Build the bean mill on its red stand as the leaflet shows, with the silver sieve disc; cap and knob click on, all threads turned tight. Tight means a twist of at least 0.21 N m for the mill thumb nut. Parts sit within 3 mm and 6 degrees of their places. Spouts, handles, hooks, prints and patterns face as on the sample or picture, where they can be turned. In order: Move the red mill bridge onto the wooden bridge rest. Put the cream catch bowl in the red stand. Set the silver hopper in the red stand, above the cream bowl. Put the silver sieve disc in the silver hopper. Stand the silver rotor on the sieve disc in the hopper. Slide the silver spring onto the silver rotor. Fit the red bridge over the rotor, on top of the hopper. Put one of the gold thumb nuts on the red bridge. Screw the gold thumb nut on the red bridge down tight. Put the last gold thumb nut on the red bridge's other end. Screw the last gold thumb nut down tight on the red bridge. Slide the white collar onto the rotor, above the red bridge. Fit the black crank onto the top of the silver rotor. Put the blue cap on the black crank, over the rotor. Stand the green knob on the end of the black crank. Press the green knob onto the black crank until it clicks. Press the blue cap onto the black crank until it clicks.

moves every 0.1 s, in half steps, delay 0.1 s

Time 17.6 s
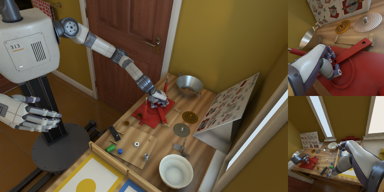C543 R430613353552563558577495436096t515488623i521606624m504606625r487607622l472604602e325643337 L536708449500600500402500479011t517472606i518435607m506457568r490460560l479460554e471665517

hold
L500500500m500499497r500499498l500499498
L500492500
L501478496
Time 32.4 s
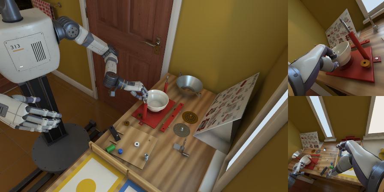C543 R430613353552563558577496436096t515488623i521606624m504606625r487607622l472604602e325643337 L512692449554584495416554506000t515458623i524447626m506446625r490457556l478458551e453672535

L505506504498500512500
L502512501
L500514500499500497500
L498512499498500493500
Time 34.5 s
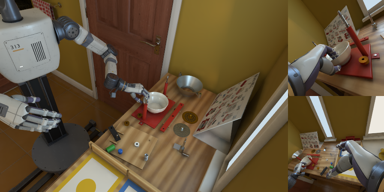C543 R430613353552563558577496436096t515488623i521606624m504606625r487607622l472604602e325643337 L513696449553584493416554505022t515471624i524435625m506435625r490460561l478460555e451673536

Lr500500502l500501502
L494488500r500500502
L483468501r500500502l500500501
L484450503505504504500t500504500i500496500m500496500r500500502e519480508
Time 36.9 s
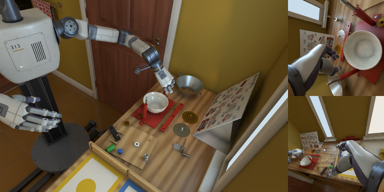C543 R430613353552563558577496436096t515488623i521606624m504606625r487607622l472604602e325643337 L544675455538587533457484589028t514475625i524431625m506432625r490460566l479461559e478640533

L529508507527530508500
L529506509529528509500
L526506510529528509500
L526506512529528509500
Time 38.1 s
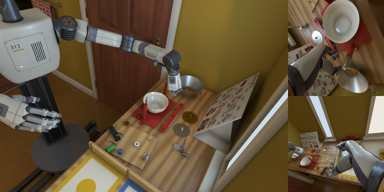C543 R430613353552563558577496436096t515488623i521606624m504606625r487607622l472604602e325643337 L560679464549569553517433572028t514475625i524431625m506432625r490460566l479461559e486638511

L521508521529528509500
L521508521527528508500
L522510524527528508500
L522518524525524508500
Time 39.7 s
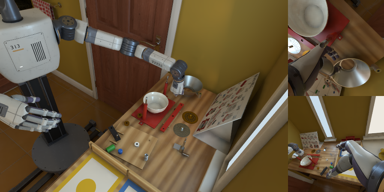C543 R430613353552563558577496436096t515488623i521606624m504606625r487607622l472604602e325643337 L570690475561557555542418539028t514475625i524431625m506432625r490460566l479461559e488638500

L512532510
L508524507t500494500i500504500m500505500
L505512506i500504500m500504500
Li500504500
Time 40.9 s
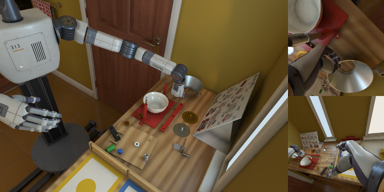C543 R430613353552563558577496436096t515488623i521606624m504606625r487607622l472604602e325643337 L573696477561557556542418538006t515467625i524445625m506447625r490460566l479461559e487639497

Lt500498500i499504500m500501500
Lt502481494i498506497m499507496r500500498l500500499
Lt504465483i496514492m499515490r500500497l500500497
Lt507454470i495521487m498522484r500500497l501500497
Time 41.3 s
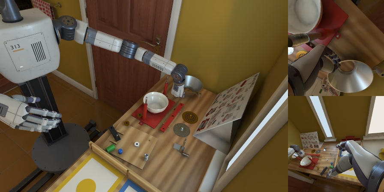C543 R430613353552563558577496436096t515488623i521606624m504606625r487607622l472604602e325643337 L573696477560557555543418538000t515462623i524450624m505448625r490460565l478461558e487640497

Lt507457472m499523484r500500497
Li494520489m499524484r500500497l501499498
Li495521488r500500497l500500498
Lr500500497l500500498
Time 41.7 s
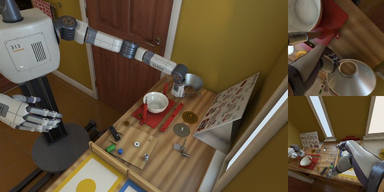C543 R430613353552563558577496436096t515488623i521606624m504606625r487607622l472604602e325643337 L573696477560558555543418539000t515460623i523450624m506449625r490460561l479460555e487639496

Lm498524483r500500497l500500498
L500496500
Li495520488r500499498l500499498
hold
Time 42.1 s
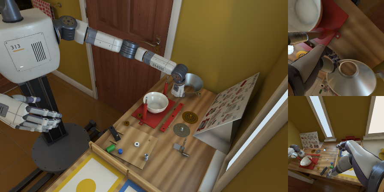C543 R430613353552563558577496436096t515488623i521606624m504606625r487607622l472604602e325643337 L573696477560558555543418539000t515460623i523450624m506449625r490460558l479460553e487639496

hold
L501488498r499499499l500499499
L501478498
L498466499
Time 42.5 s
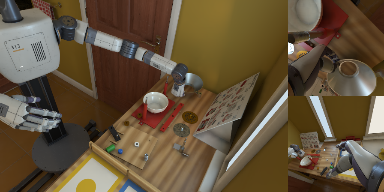C543 R430613353552563558577496436096t515488623i521606624m504606625r487607622l472604602e325643337 L573695477560558555543418539000t515460623i523450624m506449625r490459557l478459551e487639496

L498460499r500498499
L500466500
L501480498
hold
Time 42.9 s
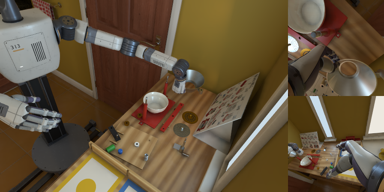C543 R430613353552563558577496436096t515488623i521606624m504606625r487607622l472604602e325643337 L573688477560558555543418539000t515460623i523450624m506449625r490457556l478458551e488637498

hold
hold
Lt506459474m498525482
L498498499
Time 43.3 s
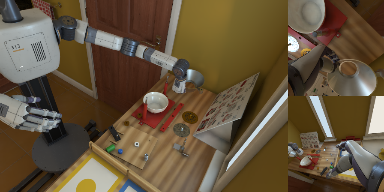C543 R430613353552563558577496436096t515488623i521606624m504606625r487607622l472604602e325643337 L573688477560558555543418539000t515460623i523450624m506449625r490457556l478458551e488637498

L495482496501504498500
L492454493500510500500
L487424490500516500500
L483402486499520502500
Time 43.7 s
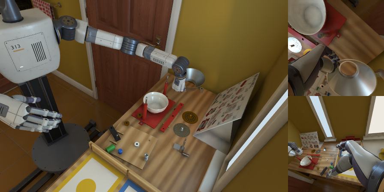C543 R430614353552563558577496436096t515488623i521606624m504606625r487607622l472604602e325643337 L572683476562558552545419537000t515460623i522450624m506449625r490457556l478458551e488636500

L476392482499524504500
L472392477499526504500
L460404469499530504500
L442426459496534505500e499480531
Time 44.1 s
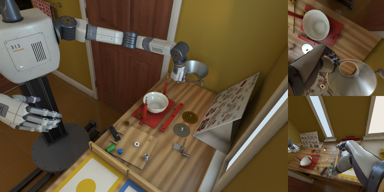C543 R430613353552563558577496436096t515488623i521606624m504606625r487607622l472604602e325643337 L567662471569561540553421530000t515460623i522450624m506449625r490457556l478458551e489630506

L423448451496536505500e496490534
L414464448496536505500e494496532
L410474445498538506500i496519489m498525481
L411476443498538506500
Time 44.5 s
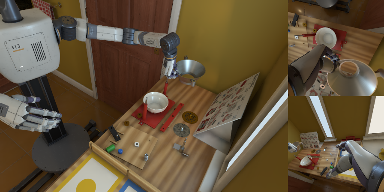C543 R430613353552563558577496436096t515488623i521606624m504606625r487607622l472604602e325643337 L552652461574565520562424518000t515460623i522450624m506449625r490457556l478458551e488628512

L411476441496538505500e500492508
L413476444496536507500e501480509
L412482454496536507500e498476520
L408492472496538507500e493486529
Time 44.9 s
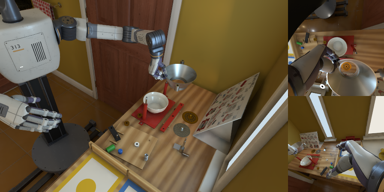C543 R430614353552563558577496436096t515488623i521606624m504606625r487607622l472604602e326643337 L534648449573568499568427502000t515460623i523450624m506449625r490457556l478458551e488626515

L406508498494538506500e484494552
L408526526496534505500e474494578
L424536537497526503500
L449540528497518503500
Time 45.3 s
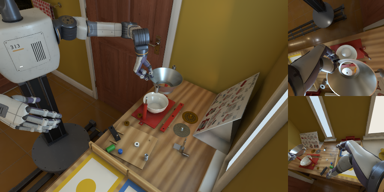C543 R430614353552563558577496436096t515488623i521606624m504606625r487607622l472604602e325643337 L516651449568571480570429486000t515460623i523450624m506449625r490457556l478458551e485624524

L475534513
L490524505499504502500
hold
L497502501
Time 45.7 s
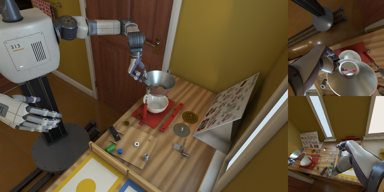C543 R430613353552563558577496436096t515488623i521606624m504606625r487607622l472604602e325643337 L511657452565572475570431483000t515460623i523450624m506449625r490457556l478458551e482623533

hold
hold
L500498500499500497500t505459474i496519490m498526480
hold
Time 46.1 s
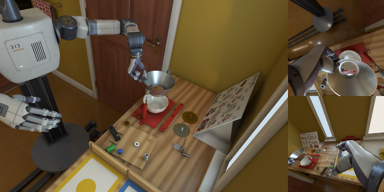C543 R430613353552563558577496436096t515488623i521606624m504606625r487607622l472604602e325643337 L510657452565572475570431483000t515460623i523450624m506449625r490457556l478458551e482623533

hold
hold
hold
L500500500
hold
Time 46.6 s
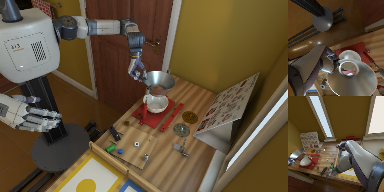C543 R430613353552563558577496436096t515488623i521606624m504606625r487607622l472604602e325643337 L510657452565572475570431483000t515460623i522449624m506449625r490457556l478458551e482623533

hold
L497498501
hold
hold
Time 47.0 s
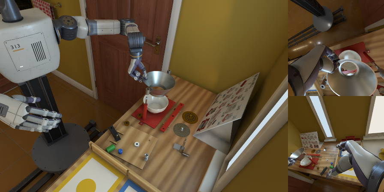C543 R430613353552563558577496436096t515488623i521606624m504606625r487607622l472604602e325643337 L510657452565572475570431483000t515460623i522449624m506449625r490457556l478458551e482623533

L499506502500500500500
L499514502
L499516502
L499512502
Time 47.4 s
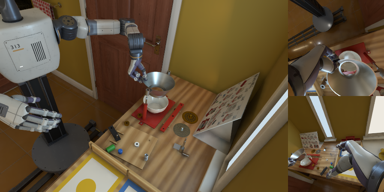C543 R430613353552563558577496436096t515488623i521606624m504606625r487607622l472604602e325643337 L510659453564572475570431483000t515460623i522449624m506449625r490457556l478458551e481623534

L499508502t505460475m498526479
L500508500500500500500
L498504499
hold
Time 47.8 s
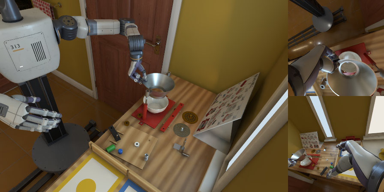C543 R430613353552563558577496436096t515488623i521606624m504606625r487607622l472604602e325643337 L511661453564573475571432482000t515460623i522450624m506449625r490457556l478458551e481623534

hold
hold
L498504499503500497500
L499510497506500494500
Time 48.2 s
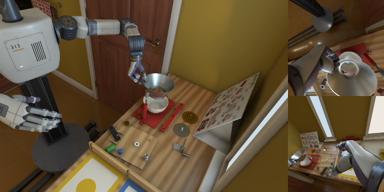C543 R430613353552563558577496436096t515488623i521606624m504606625r487607622l472604602e325643337 L510662453564573475571432482000t515460623i522450624m506449625r490457556l478458551e481623534

L497512497506500494500
L498508499506500495500
L498504499
hold
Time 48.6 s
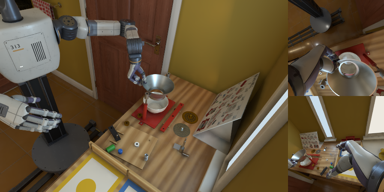C543 R430614353552563558577496436096t515488623i521606624m504606625r487607622l472604602e325643337 L510664453566572478569431479000t515460623i522450624m506449625r490457556l478458551e482625532

hold
hold
L500504500t503465481i497514493m498523483
L499510502501500496500t501472486i498510495m498520485r500499499l500499499
L499516502t500480492i498505498m499517489
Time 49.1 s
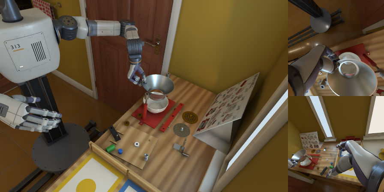C543 R430613353552563558577496436096t515488623i521606624m504606625r487607622l472604602e325643337 L510664452566572478569431479000t515461623i523450624m506449625r490457556l478458551e482625532

L498518499501500496500t498487495i499500500m499514491
L500524500t498492497m499510493
L500530500t499494498m500508495
L500536500t499495499i500501500m501506497
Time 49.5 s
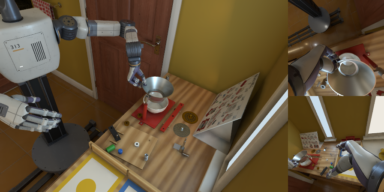C543 R430613353552563558577496436096t515488623i521606624m504606625r487607622l472604602e325643337 L510668453567571479568430478000t514462623i524449624m505449624r490456555l478457550e482626532

L500534500t500495499m500505497
L500522500t500496499i499500500m500505498l500501501
Lr500501501
Lt500497499m500504498l501501501
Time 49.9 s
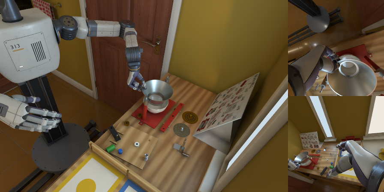C543 R430613353552563558577496436096t515488623i521606624m504606625r487607622l472604602e325643337 L510675453567571479568429478000t514463624i524448625m506449624r490456555l478458550e481627533

L500500500r500501501
Lm499503498r500500501l501500501
Lt500498499m500502499
Lt500499500m501500500r500500499l499500500
L500498500t500502500i500498500m500498500r500500499
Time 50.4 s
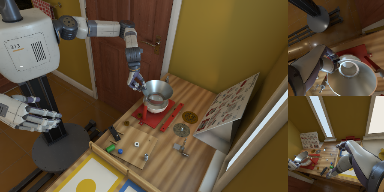C543 R430613353552563558577496436096t515488623i521606624m504606625r487607622l472604602e325643337 L510675453567571479568429478000t514463624i523448625m506449624r490457557l478459552e481627533

Lt500504500i500495500m500496500
Lt500511500i500488500m500486500r500501502l501500501
Lt500508500i501488500m500486500r500501504l501502503
Lt501505500m500490501l502503504
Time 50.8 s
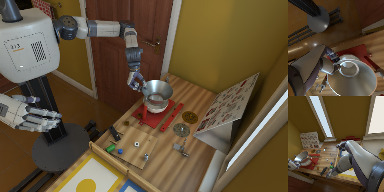C543 R430613353552563558577496436096t515488623i521606624m504606625r487607622l472604602e325643337 L510675453567571479568429479016t514471624i523440625m507440624r490458557l478459552e481627533

Li500496501r500501506l501501505
Li500499501
Lr500501505l500500503
Lr500500502
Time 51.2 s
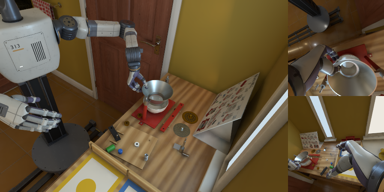C543 R430613353552563558577496436096t515488623i521606624m504606625r487607622l472604602e325643337 L510675453567571479568429479025t515473624i523434626m507433625r490459564l479461557e481627533

L498498499r500500502l500500502
L491482503
L482462505499498502500
L478446504497492501500t500495499i500503499m500503499r500500499l500500499
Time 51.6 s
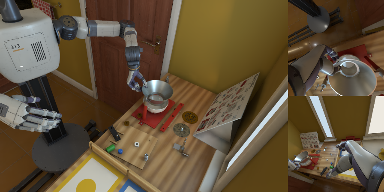C543 R430613353552563558577496436096t515488623i521606624m504606625r487607622l472604602e325643337 L509672453567571479568430479025t515473624i524434626m507433625r490459566l479461560e481627533

L481442500495486503500t500501500i500501500m499500500r499500500l501500500
L495454494491476503500t500500501i500499500m499500500
L512466487488466505500t500501501m500499501l500500501
L520476483486462506500i500499500
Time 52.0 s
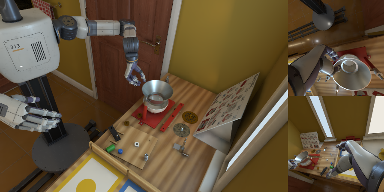C543 R429613353552563558577495436096t515488623i521606624m504606625r487607622l472604602e325643337 L507662453568571484571430491023t515473624i524435625m506434625r490460566l479461559e482624533

L522478482484462505500
L520480483484462505500
L520480483486462506500
L522482482486462504500
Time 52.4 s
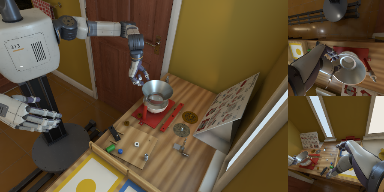C543 R430613353552563558577496436096t515488623i521606624m504606625r487607622l472604602e325643337 L511658450568573495573434518023t515472625i524434625m506434626r490460566l478461560e483625530

L525484481486462504500
L527488479486462504500
L527490479486462506500
L530494478484462505500e507498485
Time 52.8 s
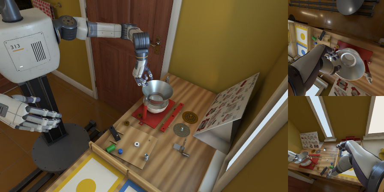C543 R430613353552563558577496436096t515488623i521606624m504606625r487607622l472604602e325643337 L517655446564576507566440546023t515472625i524434625m506434626r490460566l478461560e485627524

L532498477484462503500
L535504475484462503500
L536510473486462506500
L538512472486464506500
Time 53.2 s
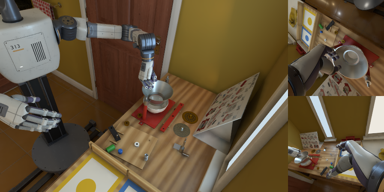C543 R430613353552563558577495436096t515488623i521606624m504606625r487607622l472604602e325643337 L522655442559579514554448566023t515472625i524434625m506434626r490460566l478461560e486627522

L540514473486464504500
L538514472484462503500
L537512474484462503500
L540512473484462503500
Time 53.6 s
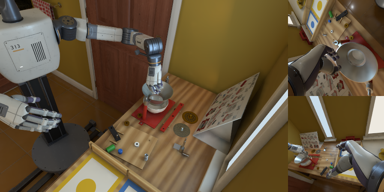C543 R430613353552563558577496436096t515488623i521606624m504606625r487607622l472604602e325643337 L530658436551583521536457583023t515472625i524434625m506434626r490460566l478461560e487629516

L540512473486462504500
L540514473486462506500
L538512472484462505500
L537514474484462503500
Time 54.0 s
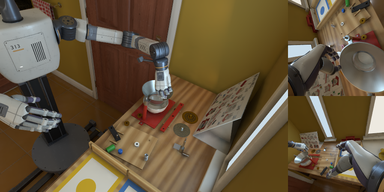C543 R430613353552563558577496436096t515488623i521606624m504606625r487607622l472604602e325643337 L537661431541588525514467593023t515472625i524434625m506434626r490460566l478461560e488632510

L537516476486462504500
L537518476486462504500
L537520476486462504500
L534524477484462503500
